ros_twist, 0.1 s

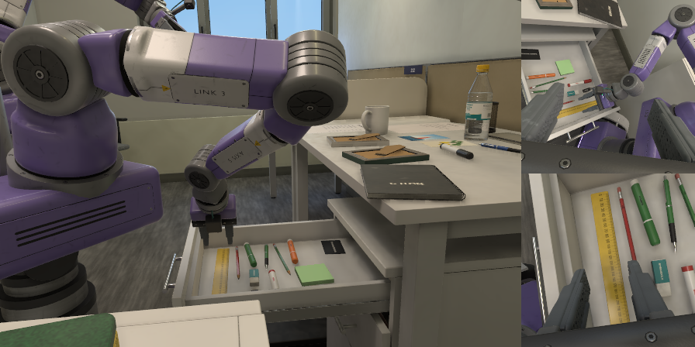R 340 -101 110, 36 34 -87, 68 -73 0, 44. L 441 65 539, -10 -80 -59, -89 -19 41, 94. Camera -202 -703 466, 74 63 -25, 64 -77 -4

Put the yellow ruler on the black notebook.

right_twist: {linear: {x: -0.002, y: 0.004, z: -0.097}, angular: {x: -0.09, y: 0.09, z: 0.00}}
right_gripper: {position: 0.044}
left_twist: {linear: {x: 0.000, y: 0.000, z: 0.000}, angular: {x: 0.00, y: 0.00, z: 0.00}}
left_gripper: {position: 0.094}
